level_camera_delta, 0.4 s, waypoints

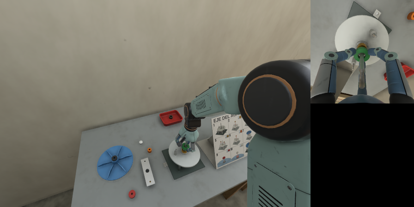R 165 585 384, 0 100 1, -35 -1 94, 33, tips 0 -26 146, 21 12 146, -21 12 146. Base. Camera 721, 0 61 79, 100 0 0

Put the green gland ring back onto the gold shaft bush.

R500522500500500500486t500521490i478483487m522484487 B499500500
